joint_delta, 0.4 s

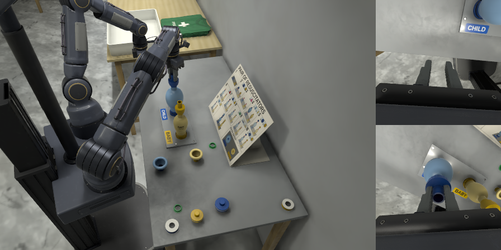R joints -40 72 14 41 -28 83 33, 493 210 967, 0 0 -100, 34 -94 0, 21. L joints 1 18 -24 105 -14 51 -29, 402 380 942, 0 0 -100, -24 -97 0, 27. Torso joints 508. Base. Camera 94 -796 1749, 30 63 -72, 90 -44 -1

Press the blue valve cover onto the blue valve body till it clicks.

R504504501503502495499514 L500501500500500500500500 B500500500
